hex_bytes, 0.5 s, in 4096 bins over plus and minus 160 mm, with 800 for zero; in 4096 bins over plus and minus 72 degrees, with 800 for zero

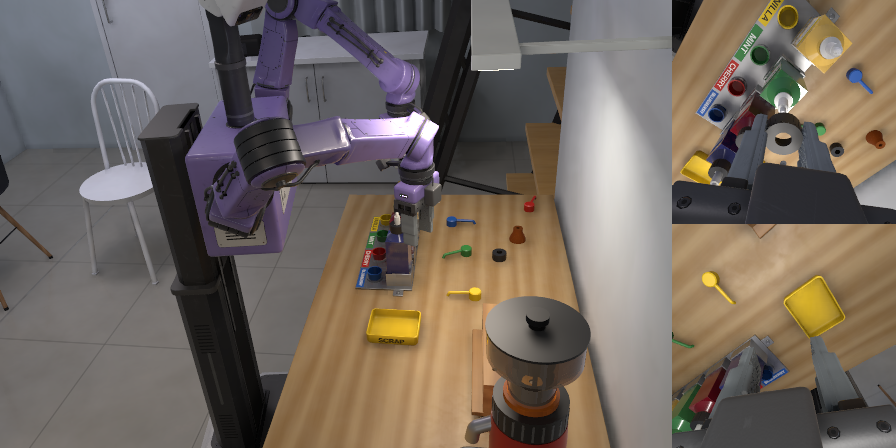R 102 674 1076, 0 100 0, -60 0 -80, 50. L 101 664 1400, 0 100 0, 95 0 32, 32. Base. Camera 905, -5 51 86, 100 10 0

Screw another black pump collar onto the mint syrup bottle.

8008008008008008007757FA7FB9327FE7FD7F7FFD800800800
